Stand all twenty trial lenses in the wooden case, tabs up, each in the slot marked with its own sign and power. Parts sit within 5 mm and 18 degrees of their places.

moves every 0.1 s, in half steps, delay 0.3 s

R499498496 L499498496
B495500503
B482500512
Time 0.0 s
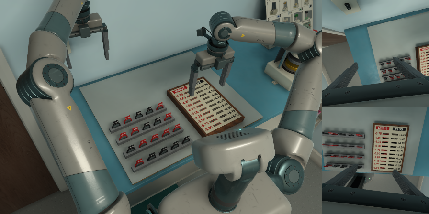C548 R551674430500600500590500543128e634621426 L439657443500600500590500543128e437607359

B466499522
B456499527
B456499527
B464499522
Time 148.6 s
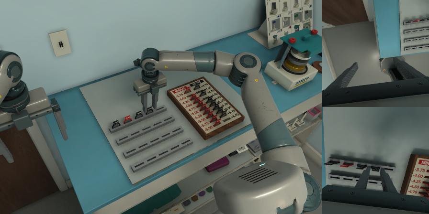C548 R496718441500600500586500551036e581647428 L424651345500600500585500552128e414604263

hold
hold
R501498498500500500500
R501486498
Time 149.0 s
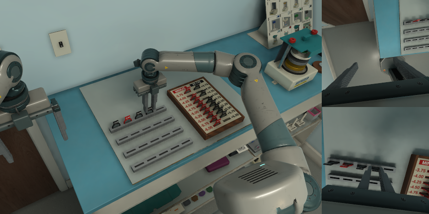C548 R497718441500600500586500551023e581648428 L424651345500600500585500552128e414604263

R501464498
R512442505
R532430515
R557432531
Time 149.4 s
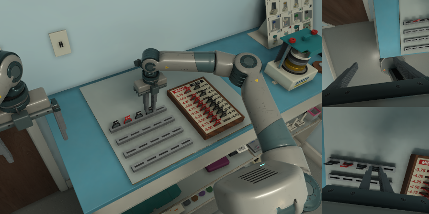C548 R496716441500600500586500551023e581647428 L424651345500600500585500552128e414604263

R582442544
R600452555e578484503
R610462559e587490503
R613468562e586494501
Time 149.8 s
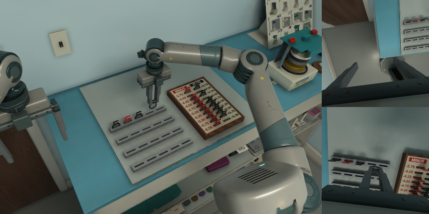C548 R503706445500600500586500551023e587643428 L424651345500600500585500552128e414604263

R615474561e584498500
R617480561
R617484563
R615490563
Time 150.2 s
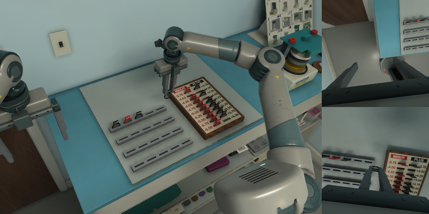C548 R521700454499600500586500551023e602641428 L425651345500600500585500552128e414604263

R617494563
R610500561
R602504555
R585508545
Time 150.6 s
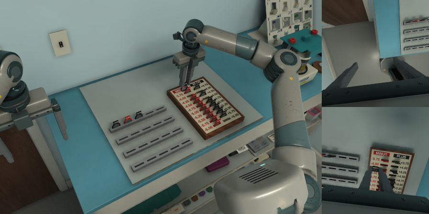C548 R539699465499600500586501551023e616643427 L425651345500600500585500552128e414604263

R565508535e532508495
R544506522
R524502511
hold
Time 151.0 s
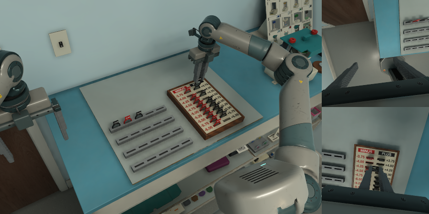C548 R555700473500600500586500551023e624645426 L425651345500600500585500552128e414604263

hold
hold
hold
R501498498
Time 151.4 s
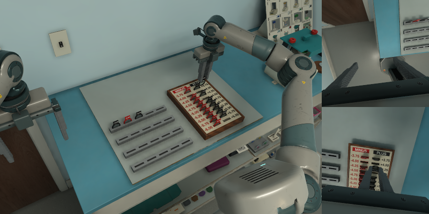C548 R557700475500600500586500551023e626645426 L425651345500600500585500552128e414604263

hold
R501498496
R499498496
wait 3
R501522498
R501544498
R502556499
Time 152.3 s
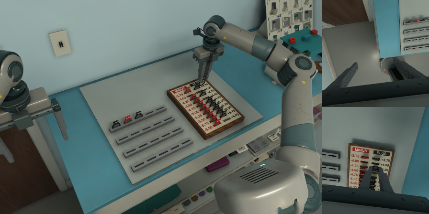C548 R557700474500600500586500551023e626645426 L425651345500600500585500552128e414604263

R500552500
R500546500
R501540498
R501536498
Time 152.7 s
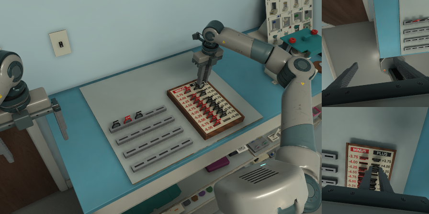C548 R557708474500600500586500551023e627649427 L425651345500600500585500552128e414604263

R501530498
R501520498
hold
hold
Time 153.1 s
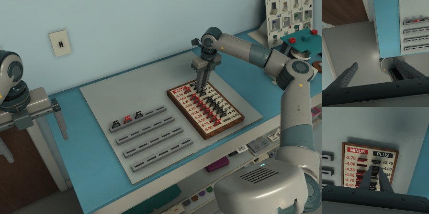C548 R557715475500600500586500551023e628652427 L425651345500600500585500552128e414604263

hold
R499498498500500500513
hold
hold
R501498498
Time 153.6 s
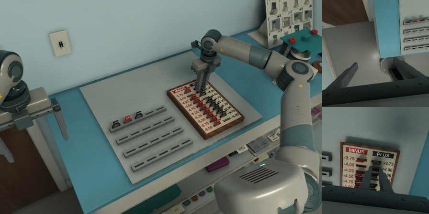C548 R557716475500600500586500551032e628653427 L425651345500600500585500552128e414604263

R501494498
R501474498
R496454495
R469448480e473468500
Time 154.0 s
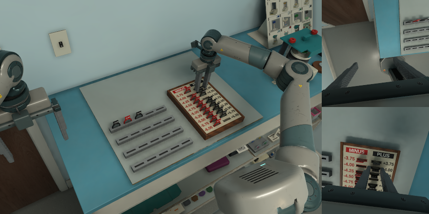C548 R557716475500600500586500551036e628653427 L425651345500600500585500552128e414604263

R438456460
R407470442
R385482432
R376490427
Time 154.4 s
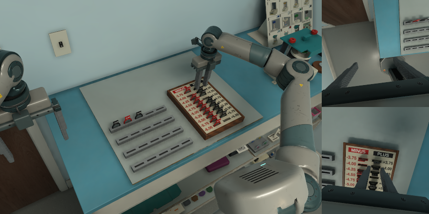C548 R553709472500600500586500551036e625649427 L425651345500600500585500552128e414604263

R372496422
R372498422e399486505
R372500422e394484501
R370502422
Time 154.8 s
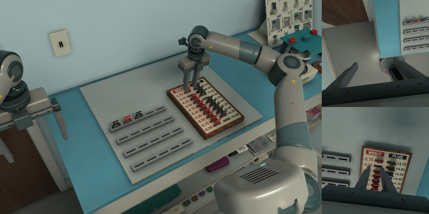C548 R536707463500600500586500551036e612646429 L425651345500600500585500552128e414604263

R370506422
R370508422
R372508424
R382510429
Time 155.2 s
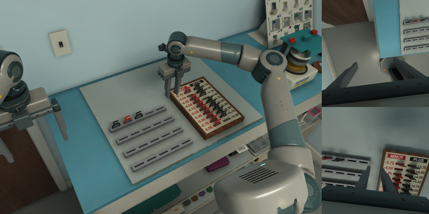C548 R513708450500600500586500551036e595643429 L425651345500600500585500552128e414604263

R397508437
R418508450e419500481
R440506462
R465504475
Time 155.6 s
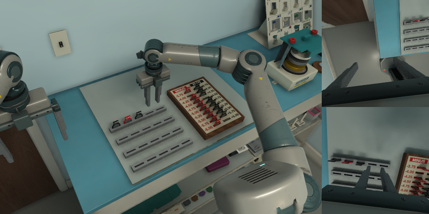C548 R495709440501600500586499551036e577644427 L424651345500600500585500552128e414604263

hold
R496500495
hold
hold
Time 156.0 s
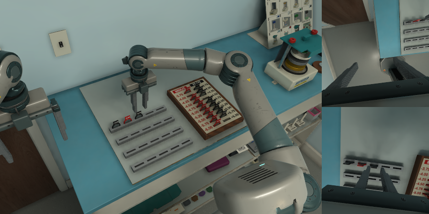C548 R485710434500600500586500551036e570643424 L424651345500600500585500552128e414604263

hold
R502518499
R504534501
R504542501
R504536501
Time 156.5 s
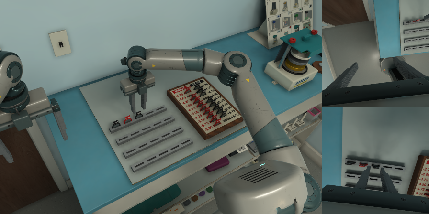C548 R485711434500600500586500551036e570644425 L424651345500600500585500552128e414604263

hold
R504510499
hold
hold
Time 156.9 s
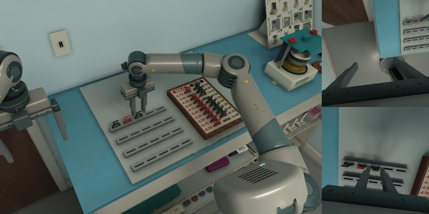C548 R485717434500600500586500551036e570647425 L424651345500600500585500552128e414604263

R502500499500500500464
hold
hold
hold
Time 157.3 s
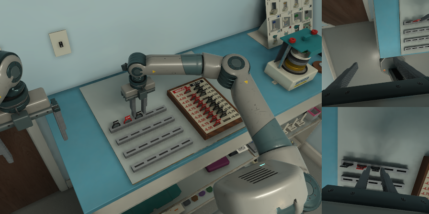C548 R485718434500600500586500551023e570647426 L424651345500600500585500552128e414604263

R502494499
R502476499
R506452498
R530436497
R560432497
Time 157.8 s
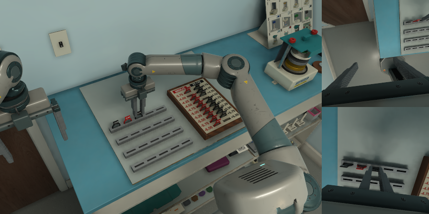C548 R485717434500600500586500551023e570647425 L424651345500600500585500552128e414604263

R594440499
R618452498
R633460497e623480513
R639468496e628484507
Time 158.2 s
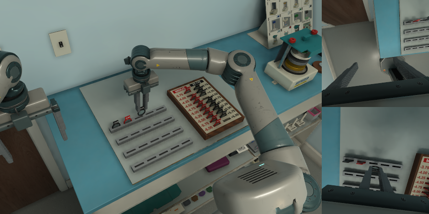C548 R492707433500600501586500551023e577642426 L424651345500600500585500552128e414604263

R641474495e630490502
R641480495e631498498
R643482495e632504494
R643486495e633510489
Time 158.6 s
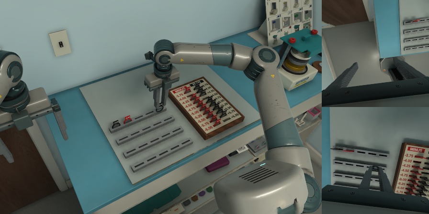C548 R513702433499600501586500551023e598639427 L425651345500600500585500552128e414604263

R643486495e631514483
R643490495e631518477
R645492496e627520470
R643494496
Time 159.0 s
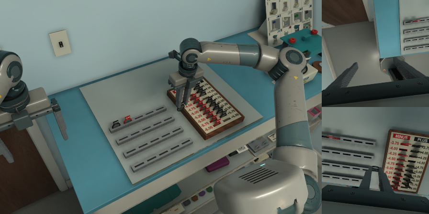C548 R535699433499600501586500551023e620640426 L425651345500600500585500552128e414604263

R643498496
R641502495
R630506494
R615508494
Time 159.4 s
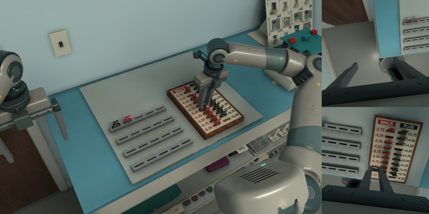C548 R558698432499600500586500551023e642644420 L425651345500600500585500552128e414604263

R591508496
R568506496
R541504496
hold
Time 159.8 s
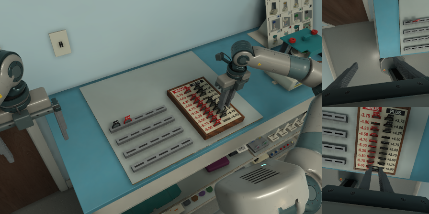C548 R577700432499600500586501551023e658650413 L425651345500600500585500552128e414604263

R508500498
hold
hold
hold
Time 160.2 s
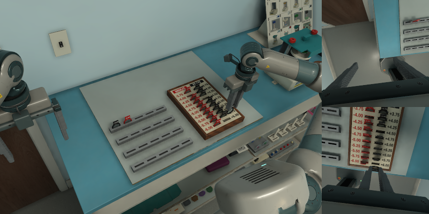C548 R582701431500600500586500551023e662652411 L425651345500600500585500552128e414604263

R501522498e502504499
R499544498e506508498
R500554500e506518500
R499552498e504518501
R499546498
R501540498
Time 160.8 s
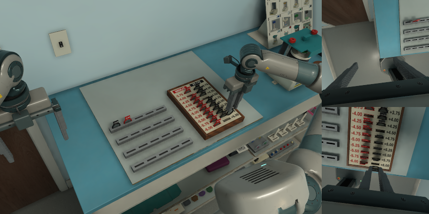C548 R582706432500600500586500551023e663653410 L425651345500600500585500552128e414604263

R499534498
R501530498
R501520498
hold
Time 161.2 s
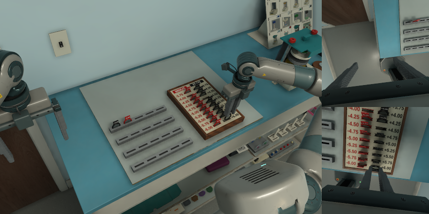C548 R582712432500600500586500551023e664656410 L425651345500600500585500552128e414604263

hold
hold
R499500498500500500513
hold
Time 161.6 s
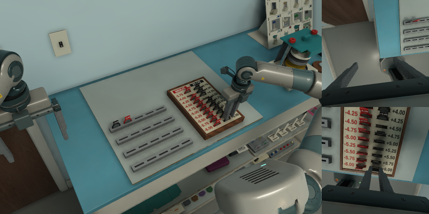C548 R582716432500600500586500551023e664657410 L425651345500600500585500552128e414604263

hold
hold
R501492498
R501474498
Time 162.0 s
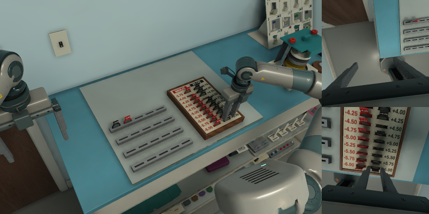C548 R582716432500600500586500551036e664657410 L425651345500600500585500552128e414604263

R495454497
R463450496
R425456493e432456537
R387470492
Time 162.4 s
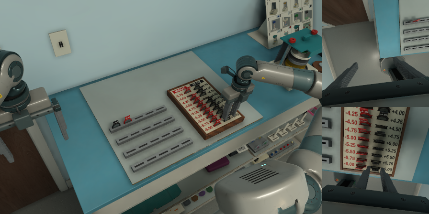C548 R582713432500600500586500551036e664656410 L425651345500600500585500552128e414604263

R364480491
R353490490
R348494489e359466553
R348496489e354466544
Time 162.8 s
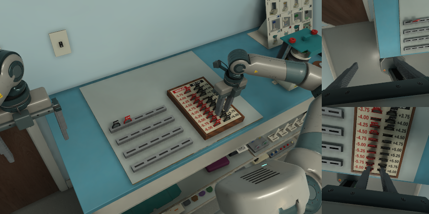C548 R568707431500600500586500551036e651649417 L425651345500600500585500552128e414604263

R346498488e352470536
R346500488e350476529
R346502488
R347504490
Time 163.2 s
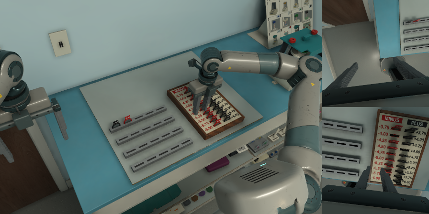C548 R543707430501600500586499551036e628644425 L425651345500600500585500552128e414604263

R347504490
R347504492
R349504491e348500489
R349506491e348502481
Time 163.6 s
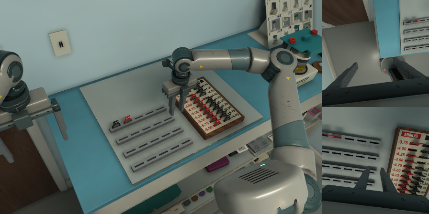C548 R518708429501600499586500551036e603641428 L424651345500600500585500552128e414604263

R351506491e352506474
R362508492e361512469
R377508493e375514467
R403508496
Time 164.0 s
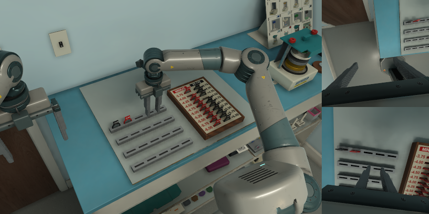C548 R494709428501600499586500551036e578641426 L424651345500600500585500552128e414604263

R428504497
R460502500
hold
hold
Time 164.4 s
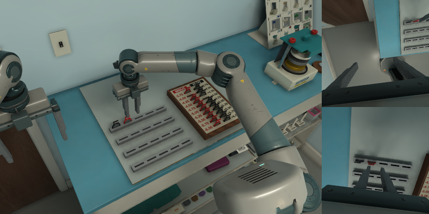C548 R476710427501600499586500551036e561643421 L424651345500600500585500552128e414604263

R500498500
hold
hold
hold
